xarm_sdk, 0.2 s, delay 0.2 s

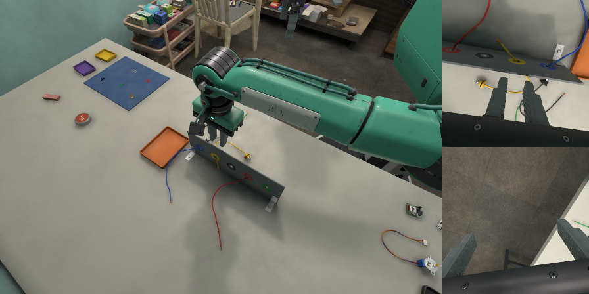R 547 -97 226, 0 0 -100, 0 100 0, 110. L 751 276 119, 1 -1 -100, 83 -55 1, 22. Camera 728 624 589, 3 -56 -82, -100 -3 -1
right.set_servo_cartesian([547.2, -97.1, 225.9, -179.9, -0.1, -180.0])
right.set_gripper_position(850)
left.set_servo_cartesian([751.2, 275.9, 118.9, 179.3, -0.1, 56.3])
left.set_gripper_position(167)

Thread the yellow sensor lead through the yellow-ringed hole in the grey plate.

right.set_servo_cartesian([547.6, -97.0, 225.3, -180.0, -0.1, -180.0])
left.set_servo_cartesian([768.2, 301.4, 124.3, 179.4, 0.0, 56.3])
